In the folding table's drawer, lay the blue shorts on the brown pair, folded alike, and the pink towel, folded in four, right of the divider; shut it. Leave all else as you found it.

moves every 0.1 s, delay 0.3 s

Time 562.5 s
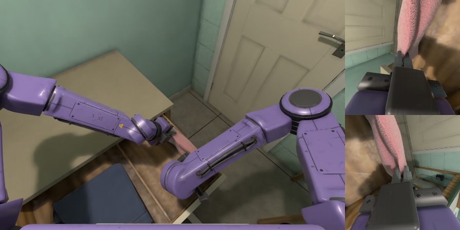C555 R524650304538578550567440543010e576578307 L499650333547579539439561450008e412551301 E500555

hold
hold
hold
hold
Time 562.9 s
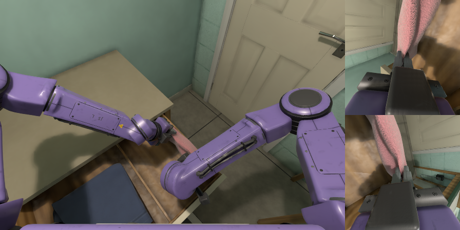C555 R524650304538578550567440542010e576578307 L500650333547579539439561450008e412551301 E500555

hold
R497506497 L497505499
R495512495 L495510497
R493516493 L492514495
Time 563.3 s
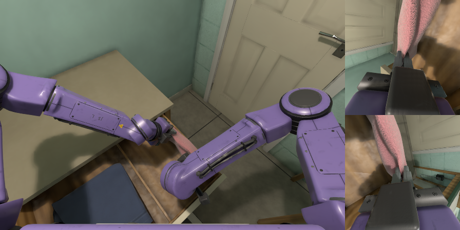C555 R524650304538578550567440542010e576578307 L500650333547579539439561450008e412551301 E500555

R492515492 L491514494
R490513491 L489512492
R488511490e482510501 L488510490
R487509488 L487507490
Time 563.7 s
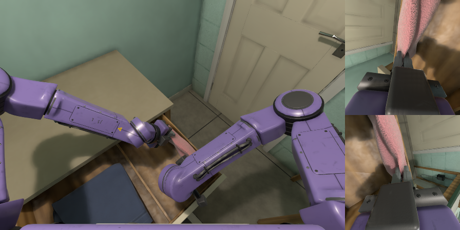C555 R523654302538578550567439542010e572581307 L498655331547579539439561450008e409556301 E500555

R487508487 L486507489
R486507487 L486506489
R486508487499500500500 L486507489500500500500
R486509487 L486507489500500501500
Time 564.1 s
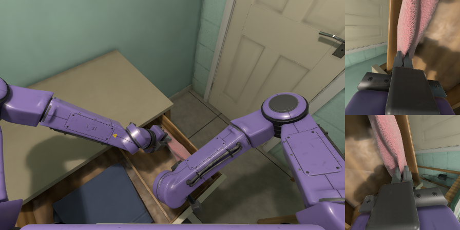C555 R518658298538578550567439542010e566583308 L493658327547579539439561450008e405559300 E500555

R487509487499500501500 L486508489499500501500
R487510487499500502500e486512497 L486509489499499502500
R487510488498500502500e490513497 L487509489499499502500
R487511488498500502500e489514496 L487510489499500502500
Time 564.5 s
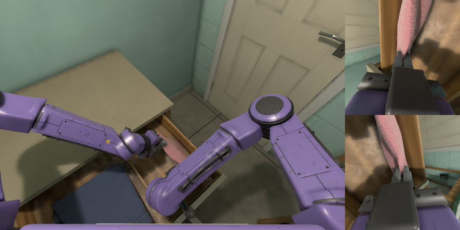C555 R514660295538578550568440543010e559585308 L489661324546580538439560449008e400561298 E500555

R487511488498499502500e489513496 L486510490498500502500
R486511487497499503500e492513496 L486510490498500503500
R486512487496499504500e496516495 L486511490497500504500
R487513488495499505500e500518494 L487512490497500505500
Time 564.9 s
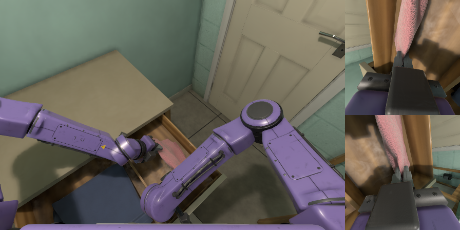C555 R509664291535580549569443544010e556589307 L484664320545582537437558448008e398563296 E500555

R488514488495499505500e503519494 L487513490496500506500
R488514488494499506500e505520493 L487513490495499507500
R487514487494499507500e507520493 L487513490494499507500
R487514488494498507500 L487513490494500507500
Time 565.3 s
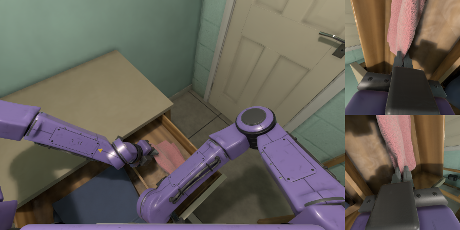C555 R505668288531583546571448548010e555595305 L480668317541585534434553446008e398563296 E500555

R488514488493498507500 L488513491494500507500
R491510491 L491509494496500506500
L495505497
R498502497498500502500
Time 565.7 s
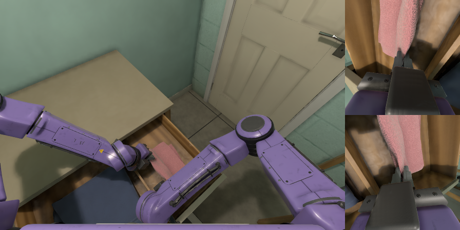C555 R501673284524588541573456552010e557601303 L476673313534590528431544443008e401561298 E500555

hold
hold
R500500498499500501510 L499499501500500500512
hold
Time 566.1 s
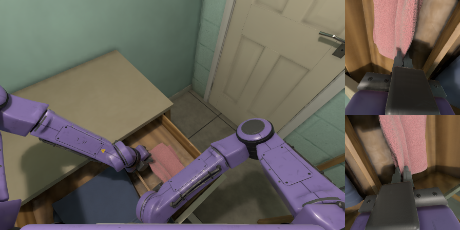C555 R499674283522589539574459553010e558602302 L474674312531591526430541442008e403560299 E500555

L500499500
hold
R499500500499500500510 L500500499500500501510
R499499499499500501500 L499499499499500501500
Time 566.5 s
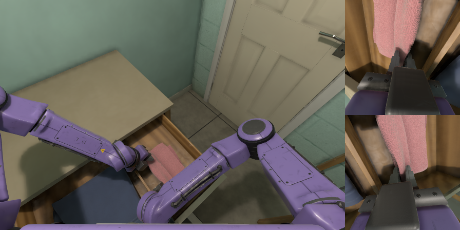C555 R500674283521590539574460553020e558603302 L474674312532591526430541442020e403560299 E500555

R498498499498500502500 L498498498498500502500
R497494497496499505500 L497494497495500505500
R495490496494498508500e519502499 L496490496493500508500
R495483495493497509500e523499500 L496483496492500510500
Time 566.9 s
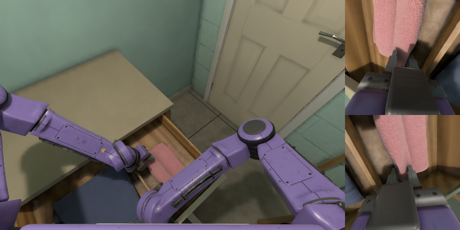C555 R499674282520590537575461554030e559603302 L474674312531592525429540442030e404559299 E500555

R497477496493498509503e523495501 L497477496493500510503
R498471498494498507500e519489504 L498469498494499508500
R499469499495499506500e516486505 L498465499495500506500
R500468501496499505500e514484505 L496463500496500505500e553441471
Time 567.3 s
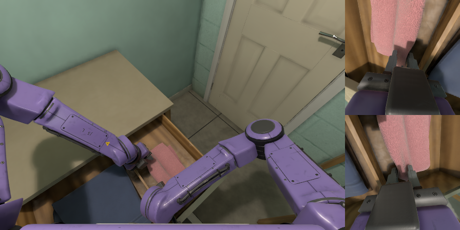C555 R498669281511595531577473558033e565602302 L472669311521596518426527439033e416545300 E500555

R503469502497499504500e515484504 L493463502497500505500e530453471
R507470506497499504500e520485502 L488465503497499504500e494470475
R510473508497499504500e526488499 L483468503497499503503
R512475512497499504500 L477471502497500502500
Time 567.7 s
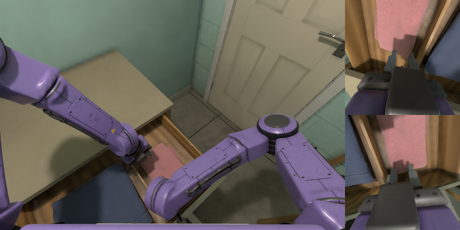C555 R498658281504597526577481561033e571597304 L471657311514598513424519438033e432526292 E500555

R515478513497499505503 L474472503497501502500
R518479515497499505500 L473472503497501502500
R520479516497499505500 L473472503497500503500
R520479516497499505500e539493484 L473472503
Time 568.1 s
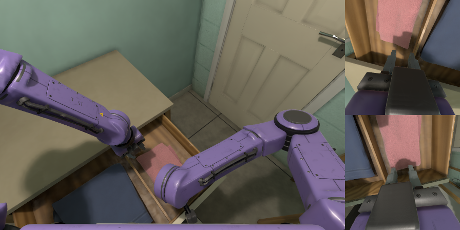C555 R502649284498598522577488562033e582593303 L464646312511599510424515437036e418521284 E500555

R519479516498499505500e538494482 L472473504498500503500
R519480516498499505500e537495480 L472473505498500503500
R518480515498499505500 L473474505498500503500
R513486510 L481482504
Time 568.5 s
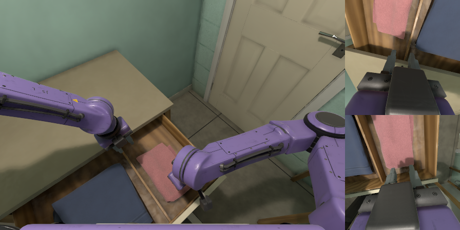C555 R509640291490598518577496564036e595590298 L453635313509599507424511436036e403521275 E500555

R507493505 L490491502
hold
hold
L500500500
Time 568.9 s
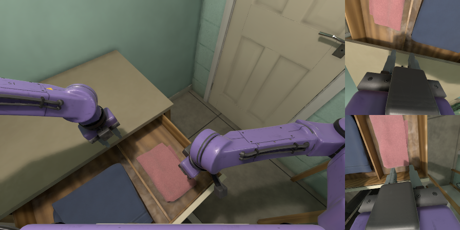C555 R513636294487598516576500564036e604588293 L448629314507600506423509436036e396521268 E500555

hold
hold
B498500503
B491500511
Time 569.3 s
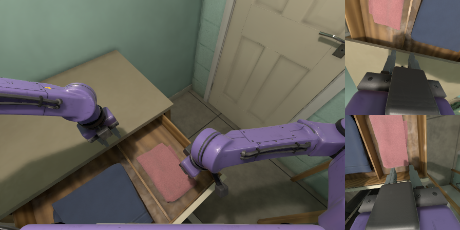C555 R513636294487598516577500564036e604588293 L447629314506600506423509436036e396520267 E500555

B482500524
R499499498500500500500 L499499497 B471499539
B462498552
L498499497 B454497562
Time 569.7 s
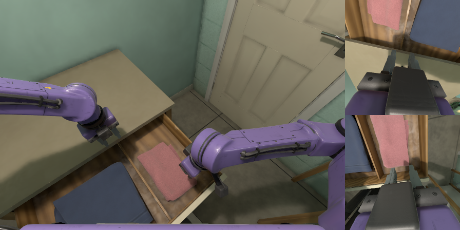C555 R513636294487598516577500564036e604588291 L447629314506600505423508436036e396520266 E500555

R499499498 L499499498 B449497568
B444496574
B440495578
B438495581
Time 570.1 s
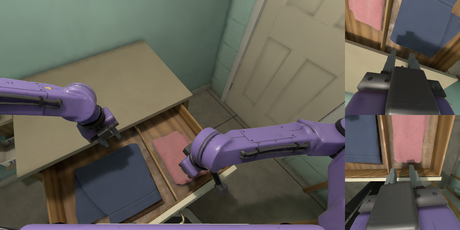C555 R513636294487598516577500564036e604588292 L447629314506600506423509436036e397520267 E500555

B438495579
B440495577
B444496572
L501500501 B450496564
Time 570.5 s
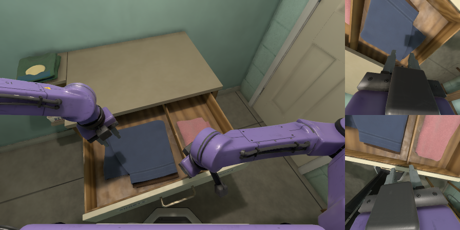C555 R513636294487598516577500564036e604588293 L447629314507600506423509436036e397521267 E500555

B456497556
B463498546
B472498533
B482499522
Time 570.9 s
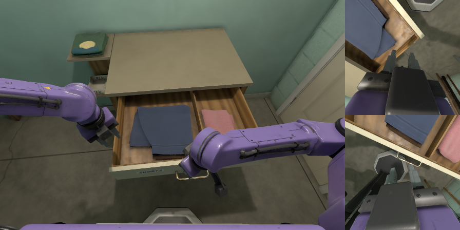C555 R513636294487598516577499564036e604588293 L447629314507600506423509436036e396521268 E500555

R502501502 L502501502 B492499510
L502501503
hold
hold
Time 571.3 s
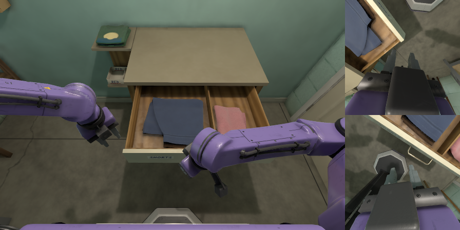C555 R513636295487598517577499564036e604588294 L447629315507600506423509436036e397521268 E500555

hold
hold
hold
hold
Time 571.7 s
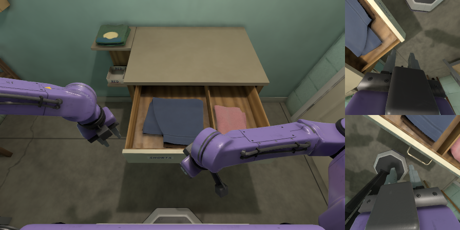C555 R513636294487598516577500564036e604588293 L447629314506600506423509436036e397520267 E500555

R503512502503495496500 B500500500
R506524504506489493497
R509533505509485490500e497517497
R510534505510484490500e497519495
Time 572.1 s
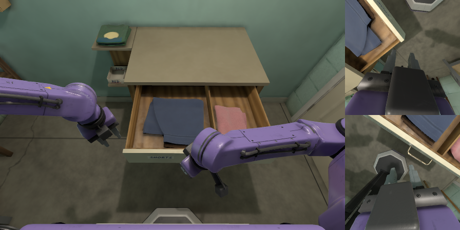C555 R514637294488598517576499565036e604588293 L447629314506600506423509436036e396520267 E500555

R510534505510484490500e497519495
R509533505510484490500e496516496
R510530505511484489500e497515496
R510527504512485490500
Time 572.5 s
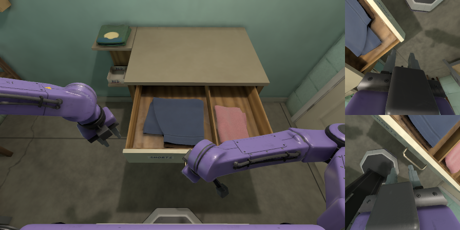C555 R517649296495596526561483577033e603594291 L447629314506600506423509436036e397520267 E500555

R511523503513486490500
R511519502514487491500
R512515501515488491500
R511514501515488492500
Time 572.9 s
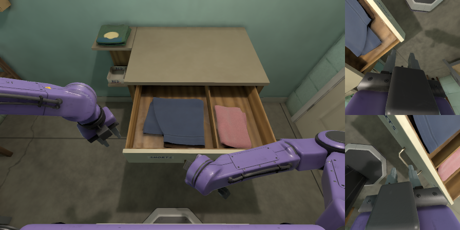C555 R520659298501592539543465583033e602598290 L447629314506600506423509436036e397520267 E500555

R511513501516488492500
R511513501516488492500e501508494
R511513500516488491500
R511513500515488491500
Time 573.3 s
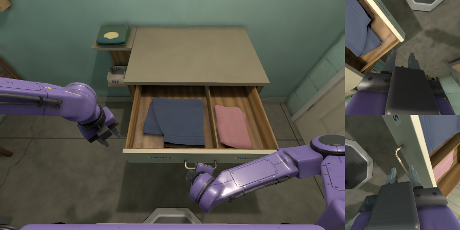C555 R524664298503583555526446580033e602601289 L447629314506600506423509436036e397520267 E500555

R510513500515488491500
R510513501514488492500e494500505
R507513506510492495500e490495510
R504514512e489491513
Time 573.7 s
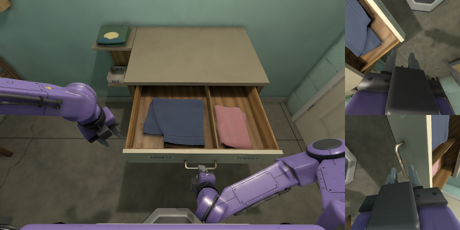C555 R528669299502571570508430571033e602603288 L447629314506600506423509436036e397520267 E500555

R501514516502499499500
R500515517
R500514518
R500513517
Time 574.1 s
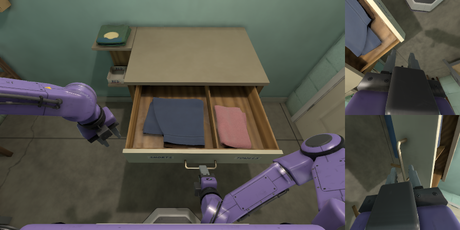C555 R530674302500564577500423564033e598601291 L447629314506600506423509436036e397520267 E500555

R500509511
R500505506
hold
hold
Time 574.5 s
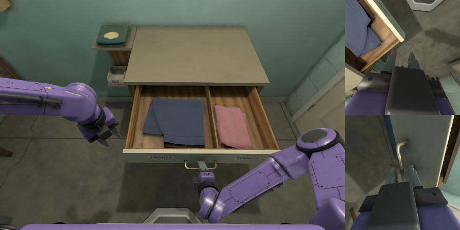C555 R530678308500564577500423564033e596600293 L447629314506600506423509436036e397520267 E500555

hold
R500500499500500500467
hold
hold
hold
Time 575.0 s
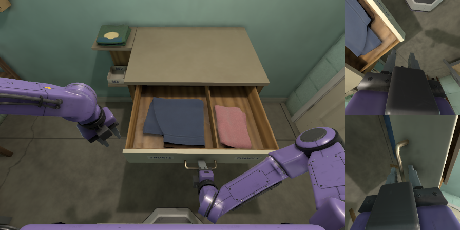C555 R530679308500564577500423564032e596600294 L447629314506600506423509436036e397520267 E500555

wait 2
R500499506
R500499513
R500500525
R500499537502500500500
R501499545
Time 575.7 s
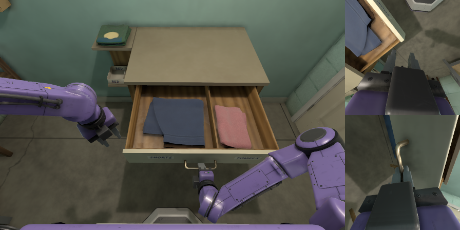C555 R530679308500564576500424564010e596599294 L447629314506600506423509436036e397520268 E500555

R501499546503501500500
R500499546503501500500e496489506
R500499545504501500500
R500499546
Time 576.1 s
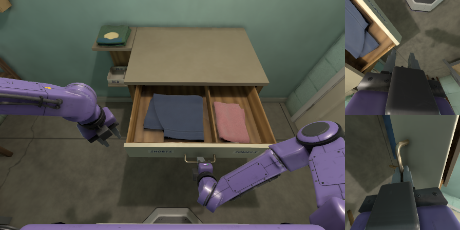C555 R530679318500565576500424565010e595593298 L447629315506600506423509436036e397520268 E500555

R500499546504500500500
R500499546
R500499545503500500500
R500499545503501500500
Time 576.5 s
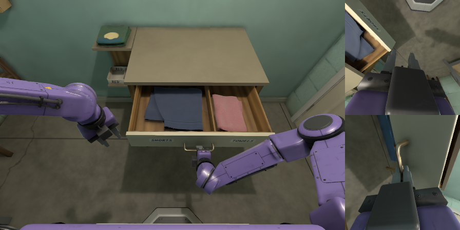C555 R530679332500563578500422563010e593590300 L447629315506600506423509436036e396520268 E500555

R500499546504501500500
R500499546
R500499545503500500500
R500499545503500500500e491499504
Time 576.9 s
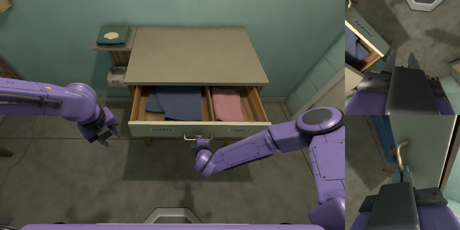C555 R530679345500561579500421561010e590587302 L447629315506600506423509436036e396520268 E500555

R500499545
R500499545503500500500
R499499545503500500500
R499499545504500500500
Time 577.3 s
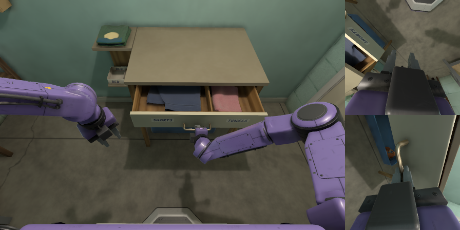C555 R530678359500559581500419559010e587586304 L447629315506600506423509436036e397520268 E500555

R499499544
R499499544503500500500
R499500543503500500500
R499500544
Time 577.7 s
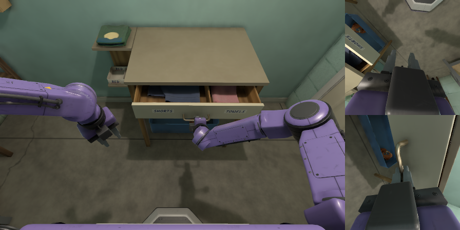C555 R530678373500557582500418557010e581586305 L447629315506600506423509436036e396520268 E500555

R499500543503500500500
R499500543503500500500
R499500542
R499500538
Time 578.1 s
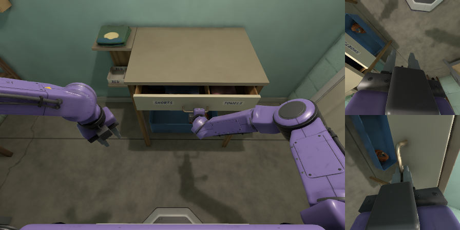C555 R530678387500556583500417556010e575587307 L447629315506600506423509436036e396520268 E500555

R499500532502500500500
R499500525
R499500521
R499500517
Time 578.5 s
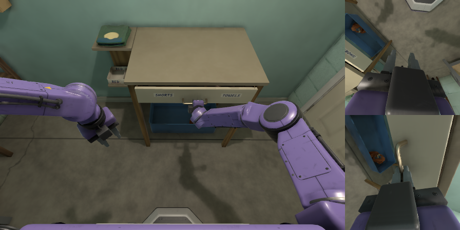C555 R530678399500554584500416554010e568590307 L447629315506600506423509436036e396520268 E500555

R499500515
hold
hold
hold
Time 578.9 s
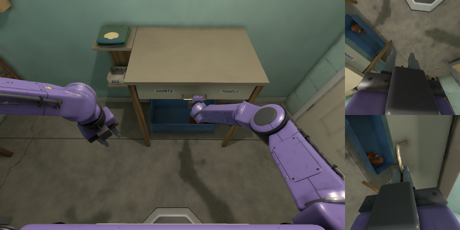C555 R530678405500553584500416553010e564593307 L447629315506600506423509436036e396520268 E500555

R499500507
R499500509
R499500510
R499500510
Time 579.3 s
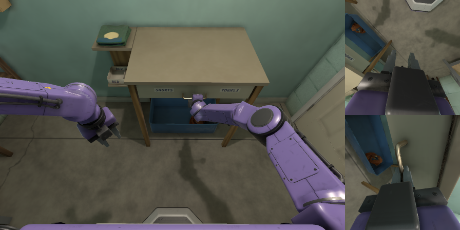C555 R530678406500553585500415553010e563593306 L447629315506600506423509436036e396520268 E500555

hold
R499500507
hold
hold
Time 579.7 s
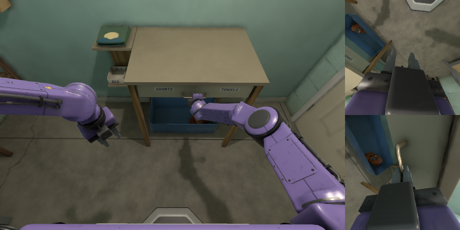C555 R530678408500553585500415553010e561594306 L447629315506600506423509436036e396520268 E500555

hold
R499500507
R499500508
R499500510
R499500511
hold
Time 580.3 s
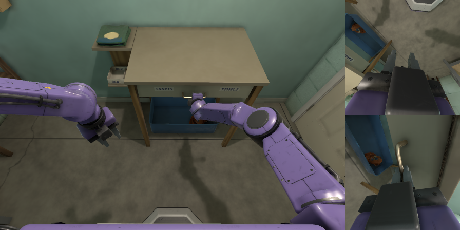C555 R530678408500553585500415553010e561595307 L447629315506600506423509436036e396521269 E500555

hold
hold
R500500507
R500500503501500500526
R500500502
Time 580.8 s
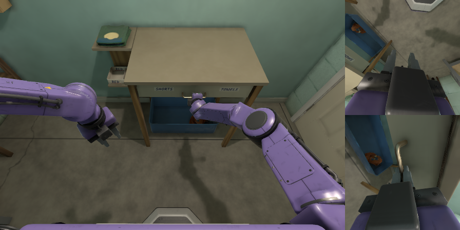C555 R530678408500554584500416554010e560595307 L447629315506600506423509436036e396521269 E500555

hold
R500499500
hold
hold
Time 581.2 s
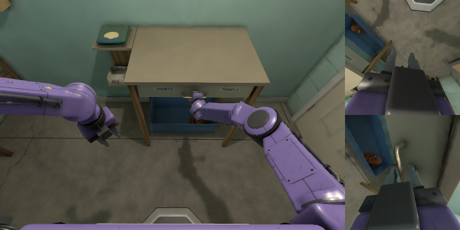C555 R530678408500553585500415553036e561594305 L447629314506600506423509436036e397520267 E500555

hold
hold
R501492486
R501485473499501500500
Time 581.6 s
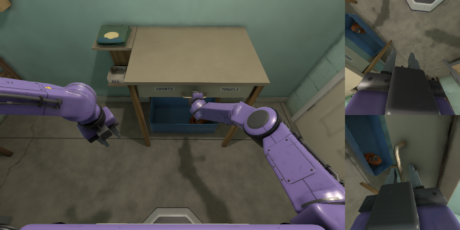C555 R530678408500553585500415553036e561594305 L447629314506600506423509436036e396520267 E500555

R502479463
R504479461499500500507
R507481461498500500500
R511484462497500500507
